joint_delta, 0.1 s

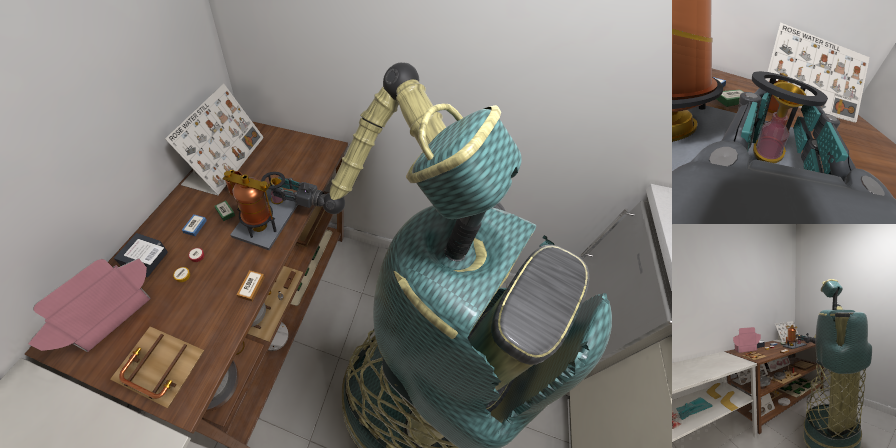R joints 113 30 27 122 -28 77 145, 781 -112 104, 95 32 0, 32 -95 0, 41. Torso joints 593. Base. Camera -34 477 1091, 41 -47 -78, -76 -65 -1

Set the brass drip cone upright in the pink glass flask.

R504499500500509488500490
